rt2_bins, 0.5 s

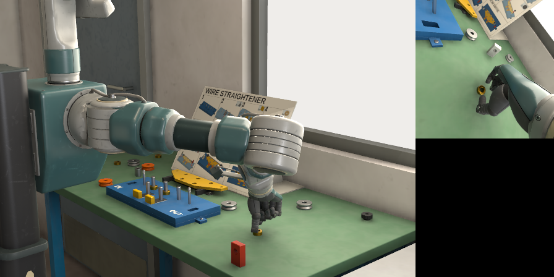R 466 -198 15, -1 0 -100, 87 50 -1, 21, tips 17 22 107, 17 72 108, 6 43 74, -10 40 66, -21 39 59. Base. Camera -621 -1182 602, 66 71 -23, 73 -68 -2

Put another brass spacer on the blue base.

0 128 128 123 128 128 128 201 128 128 128 128 128 128 128 128 128 128 128 128 128 128 128 128 128 128
